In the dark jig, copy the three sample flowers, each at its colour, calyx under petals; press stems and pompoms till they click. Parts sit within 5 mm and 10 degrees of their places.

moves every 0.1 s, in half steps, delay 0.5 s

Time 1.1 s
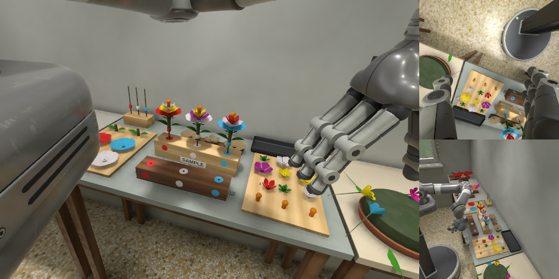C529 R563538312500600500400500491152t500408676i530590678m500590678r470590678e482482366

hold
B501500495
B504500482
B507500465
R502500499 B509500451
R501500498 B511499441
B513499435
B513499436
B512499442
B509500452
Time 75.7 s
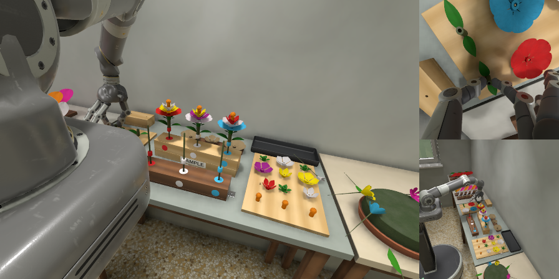C529 R405596451495600495432493427008t500483676i530614665m500514678r470614665e452481379

R502470499
R509454489
R523448473
R537446455e553428481
R552450441
R556454433
R557456430
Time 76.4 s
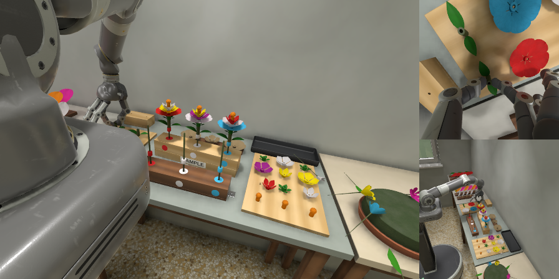C529 R405593451495600495432493427008t500483676i530610667m500514678r470611667e453478379

R557456430
R559456431
R559456431
R558456429
R557456430
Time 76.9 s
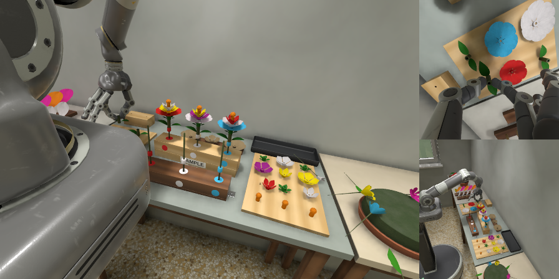C529 R416579438495600496432494427008t500483676i530610667m500514678r470611667e467457372

R558456432
R559456431
R558456432
R558456432
R558456432
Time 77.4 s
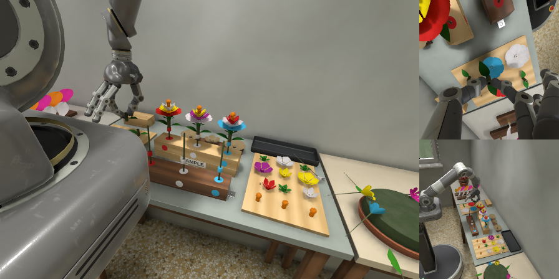C529 R432566418495600496432494427008t500483676i530610667m500514678r470611667e480437357

R556460433
R552466438
R541484453
R522510475
R507522493
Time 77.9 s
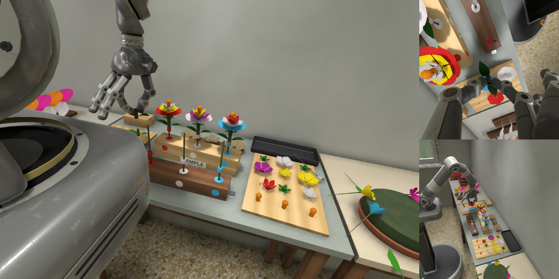C529 R448554399495600496432494427008t500483676i530610667m500514678r470611667e488421336

R502514499
R502504499499502498500
hold
R500500500500500500500
hold
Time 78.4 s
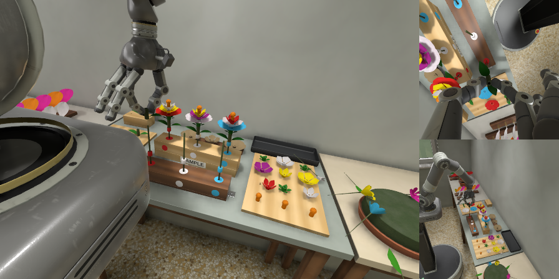C529 R460548384495600495432493427008t500483676i530610667m500514678r470611667e489412320

hold
R498504501500494500500
R498510504500488500500
R499514503500492500500
R500516500
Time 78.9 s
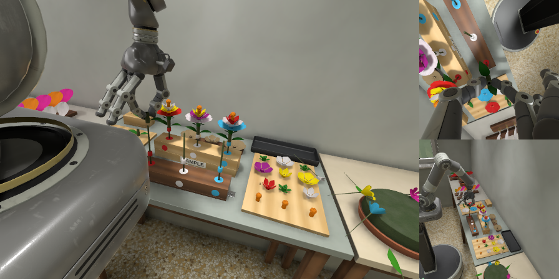C529 R461551384496600495432493427008t500483676i530610667m500514678r470611667e490413321

R501516497
R500520500
R500530500e515518522
R500540500
R500546500
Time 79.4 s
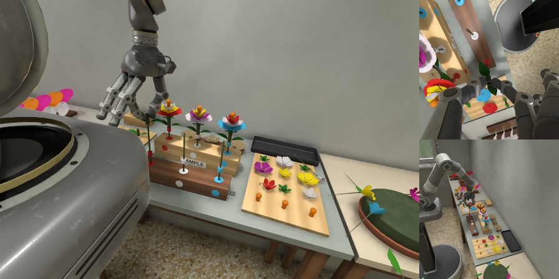C529 R460552385496600494436493424008t500483676i530610667m500514678r470611667e491414323

R500548500
R500548500
R500546500
R500540500
R500532500
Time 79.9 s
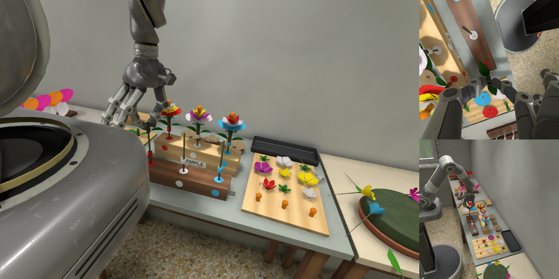C529 R461560384496600494436493424008t500483676i530610667m500514678r470611667e494418329

R500516500
hold
hold
hold
Rt500503499m500497499
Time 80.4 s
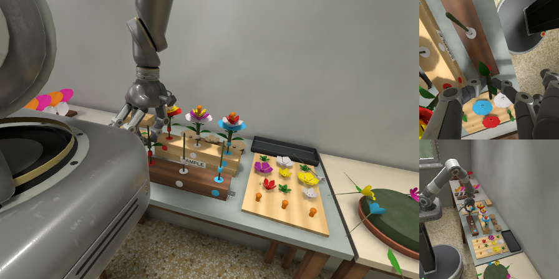C529 R461573384496600494436493424008t500483676i530610667m500514678r470611667e495425338

Rt500501500m500499500
Rt500499500m500501500
Rt500498500m500502500
Rt500496500m500503500
Rt500495500m500504500
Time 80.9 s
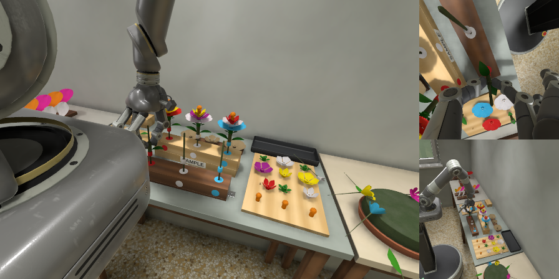C529 R461575384496600494436493424008t500483676i530610667m500514678r470611667e495426339

Rt500495500i500507496m500505500r500506496
Ri500509494r500510493
Ri500510493r500510492
Ri500507494r500507494
R500498500i500505496r500503497
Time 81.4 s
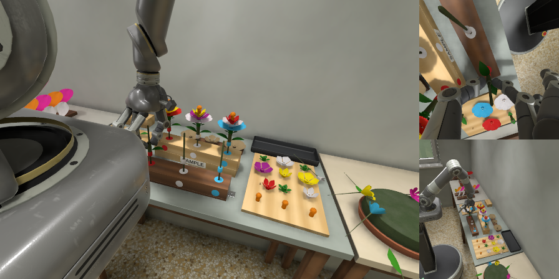C529 R461575384496600494436493424013t500480676i530610667m500517678r470611667e495426339

R500480500i500503497r500503497
R497458502
R483444514500502500500i500501499
R466444532500504500500r500503497
R448470552500506500500r500506494
